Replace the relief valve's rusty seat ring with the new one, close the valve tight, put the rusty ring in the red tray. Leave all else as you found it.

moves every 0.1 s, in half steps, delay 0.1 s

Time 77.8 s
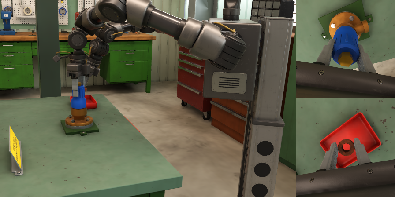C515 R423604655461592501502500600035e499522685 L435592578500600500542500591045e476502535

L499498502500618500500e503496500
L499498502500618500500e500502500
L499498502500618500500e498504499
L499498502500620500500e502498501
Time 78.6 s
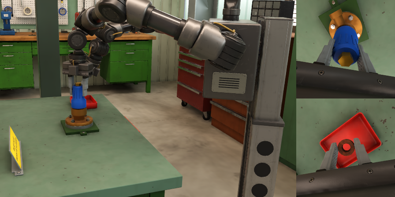C515 R423604655461592501502500600035e499522685 L435592578500600500583500444045e477501535

L502498501500610500500
L502498501500590500500
L502498501500560500500
hold
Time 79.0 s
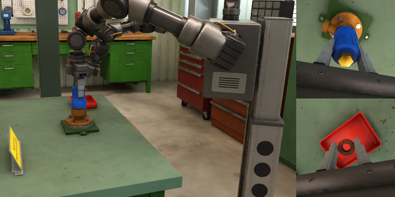C515 R423604655461592501502500600035e499522685 L434592578500600500543500410045e479498537

L502498501500508500500
hold
hold
L502498501500500500515
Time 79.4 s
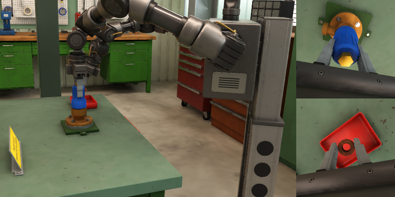C515 R423604655461592501502500600035e499522685 L434592578500600500540500408045e479498537

hold
hold
hold
L500500497500496500500
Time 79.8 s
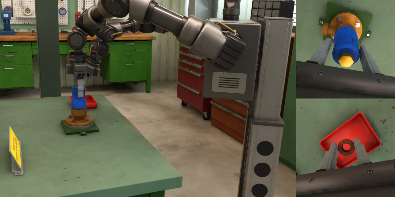C515 R423604655461592501502500600035e499522685 L435592579500600500540500408060e479497537

L500500497500474500500
L500500500500448500500
L500500500500418500500
L500500500500396500500
